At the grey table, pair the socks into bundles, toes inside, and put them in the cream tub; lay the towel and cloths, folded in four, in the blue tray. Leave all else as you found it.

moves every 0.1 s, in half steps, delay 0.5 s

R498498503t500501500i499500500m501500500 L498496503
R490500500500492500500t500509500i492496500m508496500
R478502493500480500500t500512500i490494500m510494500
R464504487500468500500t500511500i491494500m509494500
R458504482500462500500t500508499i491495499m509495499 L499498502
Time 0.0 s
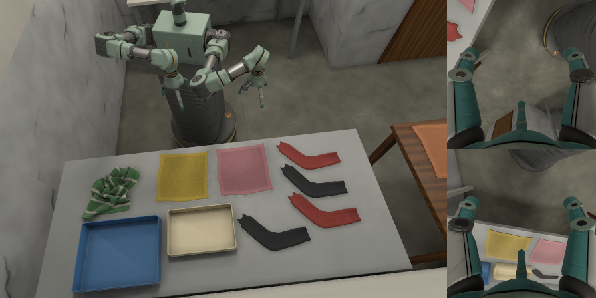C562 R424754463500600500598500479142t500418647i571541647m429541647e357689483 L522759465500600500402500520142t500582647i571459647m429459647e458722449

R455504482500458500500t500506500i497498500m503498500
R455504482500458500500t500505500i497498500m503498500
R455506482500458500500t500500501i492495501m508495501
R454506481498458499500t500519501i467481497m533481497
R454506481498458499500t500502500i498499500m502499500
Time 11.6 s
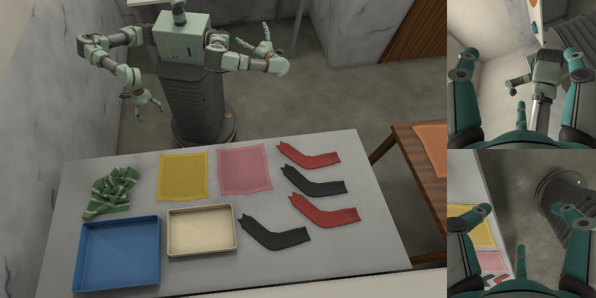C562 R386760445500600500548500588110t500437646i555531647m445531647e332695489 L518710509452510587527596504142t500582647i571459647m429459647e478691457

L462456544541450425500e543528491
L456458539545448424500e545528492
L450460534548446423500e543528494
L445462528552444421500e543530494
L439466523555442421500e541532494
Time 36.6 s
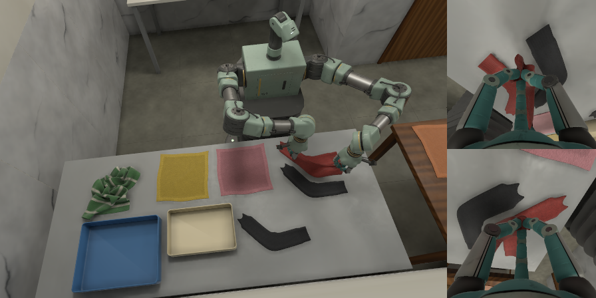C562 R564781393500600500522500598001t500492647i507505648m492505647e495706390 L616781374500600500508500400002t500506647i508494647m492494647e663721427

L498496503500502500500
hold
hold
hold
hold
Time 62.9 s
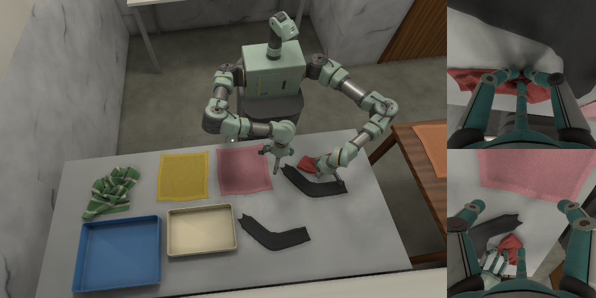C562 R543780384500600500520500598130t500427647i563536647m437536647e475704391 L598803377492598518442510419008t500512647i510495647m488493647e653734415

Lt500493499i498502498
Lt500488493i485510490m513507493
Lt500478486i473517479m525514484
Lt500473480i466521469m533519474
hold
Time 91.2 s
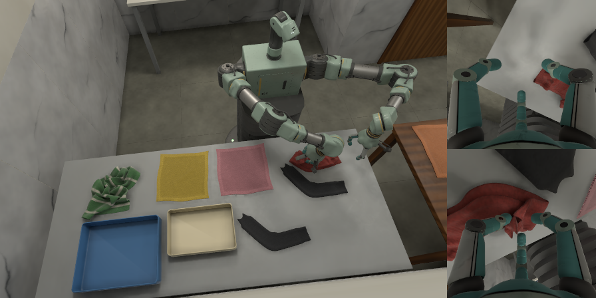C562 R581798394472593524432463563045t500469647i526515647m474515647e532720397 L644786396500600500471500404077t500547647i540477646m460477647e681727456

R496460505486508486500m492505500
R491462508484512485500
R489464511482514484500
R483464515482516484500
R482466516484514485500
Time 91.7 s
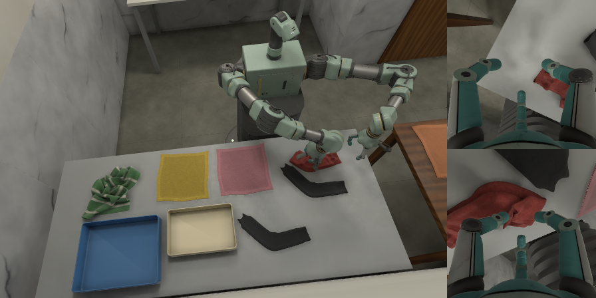C562 R582792393478596519430471565053t500465647i530517647m470517647e528714397 L644786396500600500471500404077t500547647i540477646m460477647e681727456

R486476514489510489500
hold
R496492505
hold
hold
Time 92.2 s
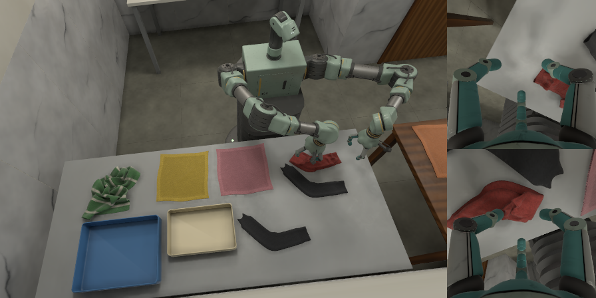C562 R580785394489599509433486573069t500457647i537521647m463521647e518707395 L644786396500600500471500404077t500547647i540477646m460477647e681727456

R496498502
R494498501500502500500t500496500i503502500m496502500 L496498502500498500500t500496500i496502500m504502500
R479494494498506499500t500488500i510506500m489506500 L489500501500488500500t500488500i490506500m510506500
R463490486497512498500t500480500i517510500m483510500 L480502499500476503500t500488500i490506500m510506500
R448488479495516496500 L472504500500466503500t500498500i497502500m503502500
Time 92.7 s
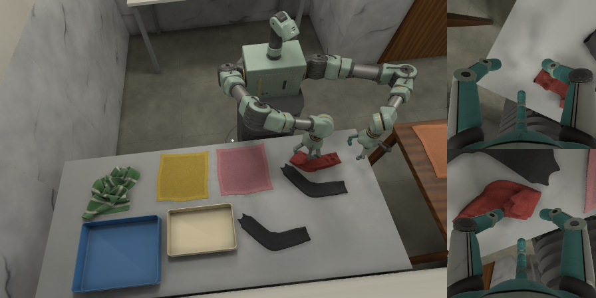C562 R580783395493600506435491576069t500457647i537521647m463521647e515705394 L644786396500600500471500404077t500547647i540477646m460477647e681727456

R440486476495518496500 L467506500500462503500t500489497i485508496m515509496
R437486473495520496500 L467508500500460503500t500498499i497501499m503502499
R436486475495520496500 L467508500500460503500t500487497i486508495m515508495
R433488475495520496500 L470508499499460504500t500502502i503498502m496498502e494504485
R433490475494518495500 L472510500499458504500
R430490475495518496500 L472510500499458504500t500505502
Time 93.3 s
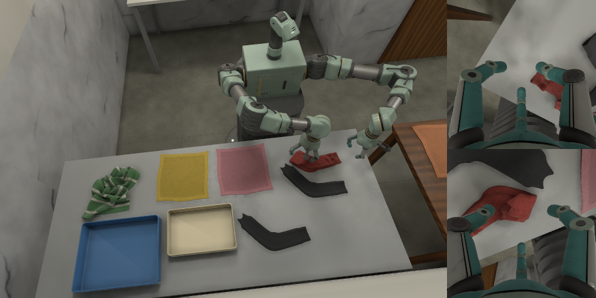C562 R574782393495600505440493580106t500438647i553530647m448530647e508703393 L641787396499600500484500401058t500537647i532482647m468482647e681727454

R429490477495518496500t500497500i503502500m497502500 L473510502500460503500m497498501
R426492477497520498500t500490500i509505500m491505500 L474510500500462503500
R426492477498520499500 L474510500502464504500
R423492478498520499500 L474512500501466506500
R423492478500518500500 L476512501501468506500
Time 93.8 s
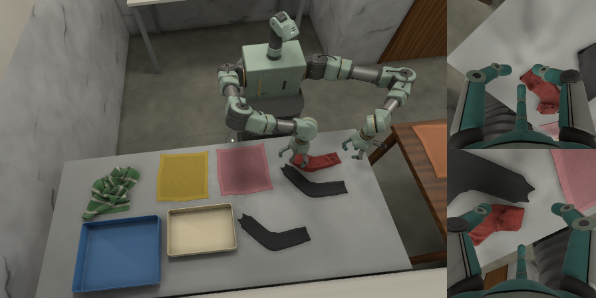C562 R562780387498600502451498587110t500437647i554531647m446531647e494701391 L636789396496600500511500401046t500532647i527484646m473485646e680729452

R421494478500520500500 L477514500501468506500
R418494478500520500500 L479514501501468506500
R415496479500520500500e430496514 L479516501503468505500
R415496479500518500500 L479514501501468506500
R412496479500518500500 L479516501501468506500
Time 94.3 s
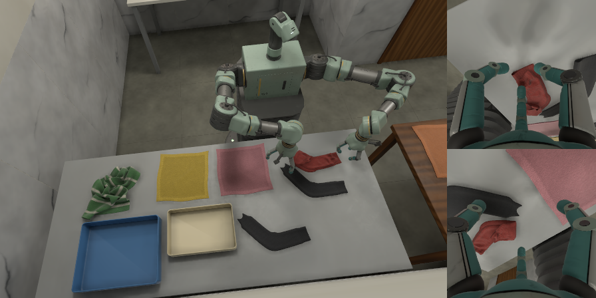C562 R548779382500600500463500593129t500427647i563536647m437536647e479700392 L631792396493600499536502407049t500533647i528484647m472484647e679731450

R415496481500518500500 L482516501501470506500
R436496488 L486512502502478504500
R462498493500508500500
hold
R494498501
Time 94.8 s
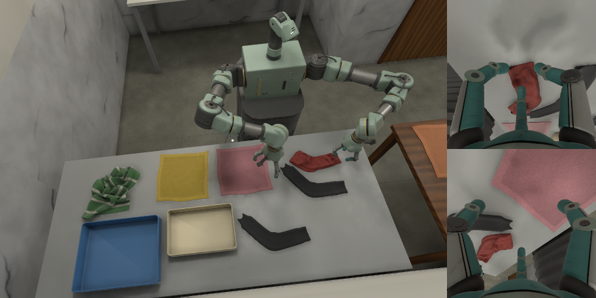C562 R532779378500600500475500597130t500427647i563536647m437536647e465700395 L627795395490599499555504417049t500533647i528484647m472484647e679734449

hold
hold
L500504503
L501514506
L503522505
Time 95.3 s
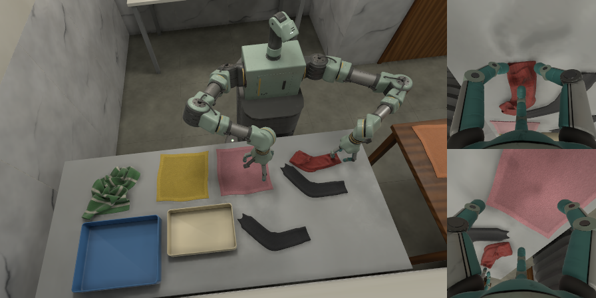C562 R523778375500600500482500598130t500427647i563536647m437536647e458700397 L625797395488599498564506424049t500533647i528484647m472484647e679735449

L503526505
L502528504
L499528504
L498520503
hold
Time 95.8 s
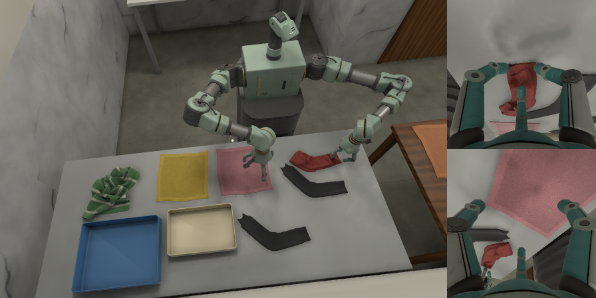C562 R523778375500600500482500598130t500427647i563536647m437536647e458700397 L625799395488599498564507424049t500533647i528484647m472484647e679736449

hold
Li501500500
hold
hold
L496504502t500496500i497502500m505503499
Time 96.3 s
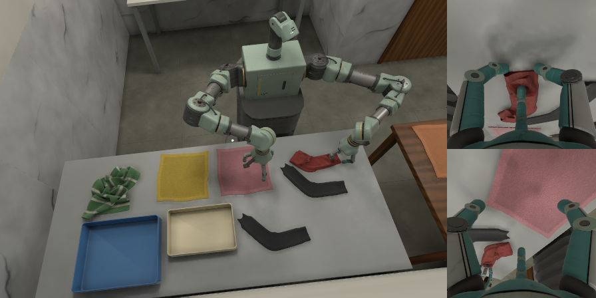C562 R523778375500600500482500598130t500427647i563536647m437536647e458700397 L626803396488599498564506424049t500533647i528484646m472484647e679738449

hold
L493504502t500496500m505503500
L492504501t500496500i497502500m504502500
L490504503t500496500i497502500m503502500
L490504503t500496500m504502500
L490504503t500496500i497502500m504502500
L490504503t500497501i497502501m504502500
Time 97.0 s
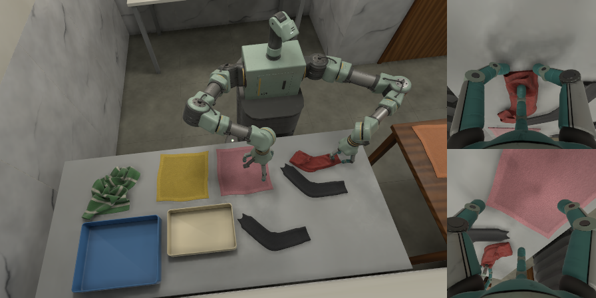C562 R523778375500600500482500598130t500427647i563536647m437536647e458700397 L625804395488599497564506424042t500530646i526485646m476486646e679738449

L490504503t500497501m504502500
L490504503t500497501i497501501m504502500
L490504503t500496500i496502500m504503500
L490506503t500495500i496502500m504503500
L490506503t500496500i496502500m504503500
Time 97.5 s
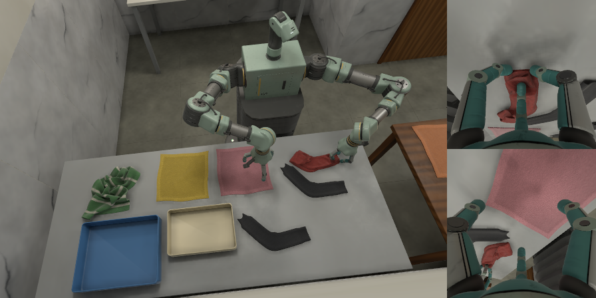C562 R523778375500600500482500598130t500427647i563536647m437536647e458700397 L624804395488599498564506424032t500524646i522488646m480489646e678738448

L490504503t500496500i496501500m504502500
Lt500496501i496501501m504502500
L493504502t500496501i496501501m504502500
L493504502t500496500i496502500m504502500
L493506502t500495500i495502500m504502500
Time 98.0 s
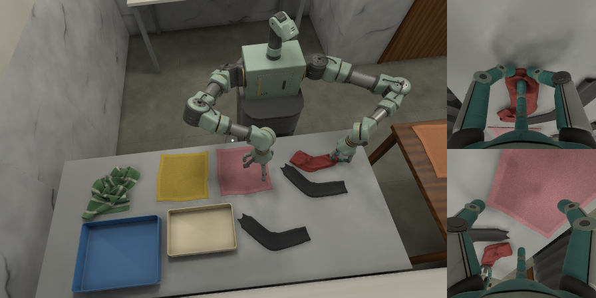C562 R523778375500600500482500598130t500427647i563536647m437536647e458700397 L623804395488599498564506424020t500518646i517491646m485492647e678738447

L493506502t500495500i495502500m505502500
Lt500495500i496502500m500499500
Lt500495500i495503500m499499500
Lt500494500i494503500
Lt500494499
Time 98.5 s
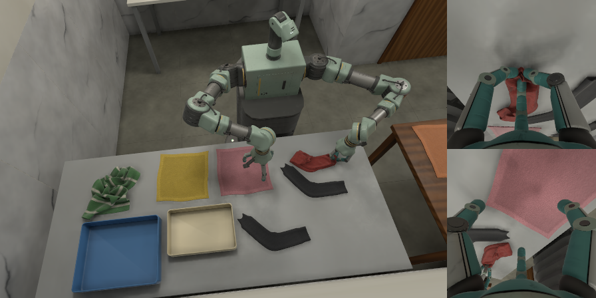C562 R523778375500600500482500598130t500427647i563536647m437536647e458700397 L622804395488599498564506424009t500511646i512493647m490494647e678738447

Lt500493497i492504496m507504497
L498508503t500483490i479512486m520512488
Lt500474482i469518474m530518477
Lt500472480i467520470m532519473
hold
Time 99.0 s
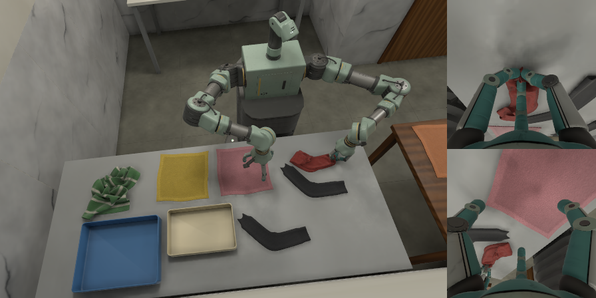C562 R523778375500600500482500598130t500427647i563536647m437536647e458700397 L622803395488599498564506424005t500507648i509495648m489493647e678738446

hold
L496492502500502497500
L493480499501504496500
L488468499501506493500
L487458497502506491500
L484456498500506490500
L481458498500506490500t500475483i470518475m529518477
L478460495500508490500t500481488i476515482m523514484
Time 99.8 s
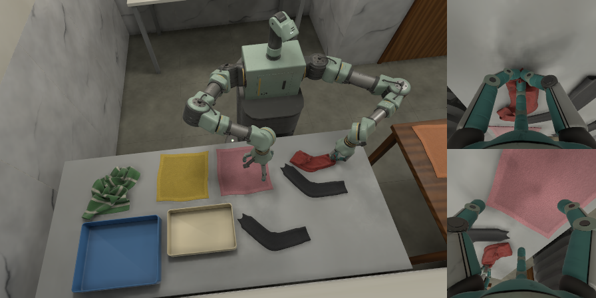C562 R523778375500600500482500598130t500427647i563536647m437536647e458700397 L622803395488599498564506423002t500506647i508494647m491494646e677738446

L475462496500510490500t500486492i483511489m516510490e480468467
L472464496500512490500
L470466496500514490500
L465466496499514492500
L464466494499514492500
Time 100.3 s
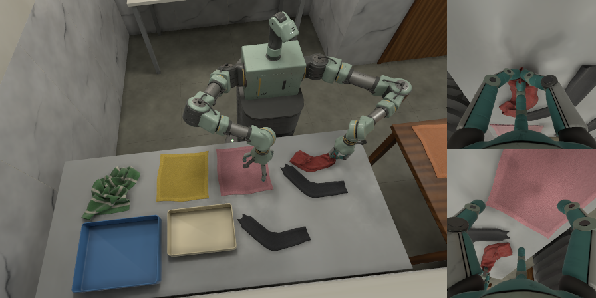C562 R523778375500600500482500598130t500427647i563536647m437536647e458700397 L619796394494600499561503421002t500506647i508495647m491494646e675734441

L459468493499512492500
L455468492500512490500
L451470492500512490500
L448470492500512490500
L444474494499514492500
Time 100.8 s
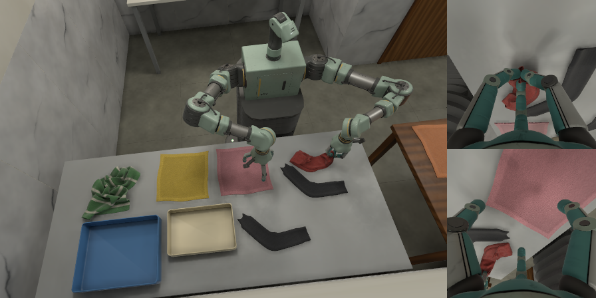C562 R523778375500600500482500598130t500427647i563536647m437536647e458700397 L614790393500600499554499416002t500506647i508495647m491494646e670728434

L445476495499512492500
L460482496498510493500
L476488499
hold
hold
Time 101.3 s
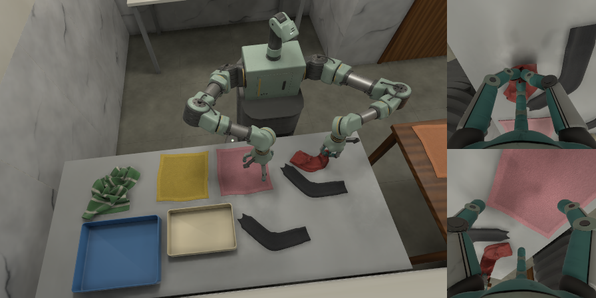C562 R523778375500600500482500598130t500427647i563536647m437536647e458700397 L605785391507600499547496412002t500506647i508495647m491494646e662722425

hold
L485498503500504497500
L469500506499510494500
L458502508498514493500
L453504508497516490500
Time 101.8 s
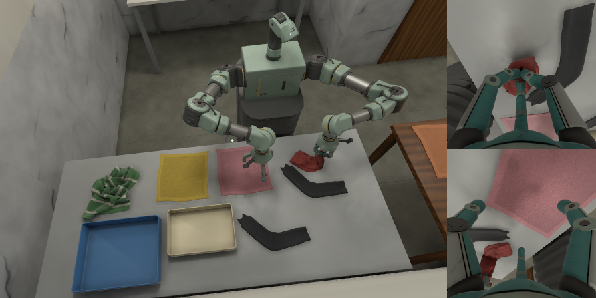C562 R522778375500600500482500598130t500427647i563536647m437536647e458700397 L599782390510599497542493410002t500506647i508495647m491494646e657720421

L451506510497516490500
L453508511497516490500
L454510512496516492500
L456512514496516492500
L455514515496514492500
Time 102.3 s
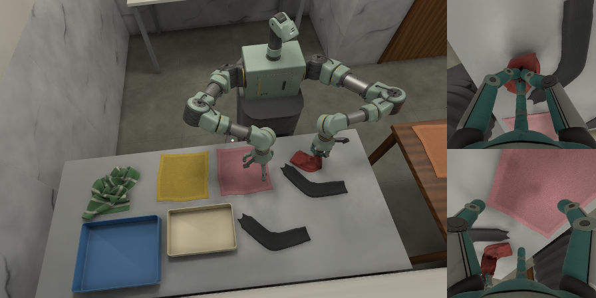C562 R522778375500600500482500598130t500427647i563536647m437536647e458700397 L594783391513599496536491407002t500506647i508495647m491494646e652719417

L456518516499514492500
L457524519499514492500
L458528518499512492500
L461530517499512492500
L466530517499512492500
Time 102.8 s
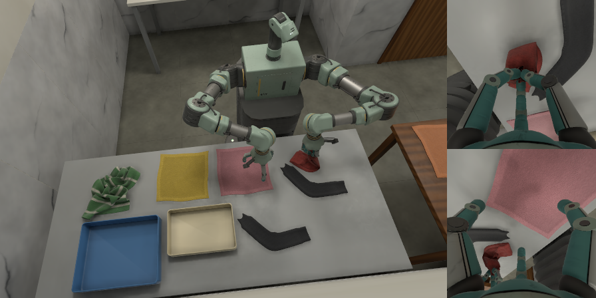C562 R522778375500600500482500598130t500427647i563536647m437536647e458700397 L586785393519598492526487404002t500506647i508495647m491494646e643718410

L472530513499512494500
L477530513
L483528512501508498500
L487526510
L492518507500504500500
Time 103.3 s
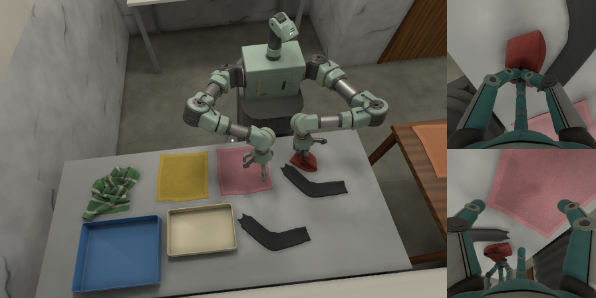C562 R522778375500600500482500598130t500427647i563536647m437536647e458700397 L578790396524597490517486402002t500506647i508495647m491494646e632720404

hold
hold
hold
hold
hold
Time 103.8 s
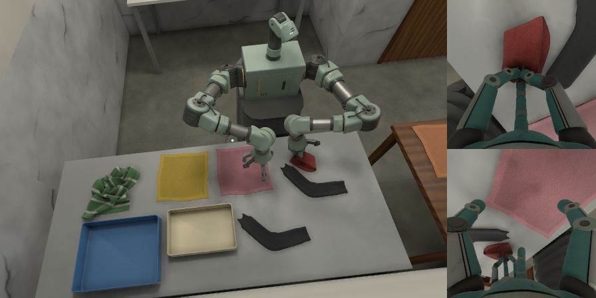C562 R522778375500600500482500598130t500427647i563536647m437536647e458700397 L574796398525596489511486402002t500506647i508495647m491494646e627724401

Lt500489493i485509490m513509491
Lt500502497i497502495m502502496
Lt500516499i511494499m490495500
Lt500521500i515491500m485492501
Lt500519501i517490501m484491502
Lt500509500i510494501m491495501
Li504497500
hold
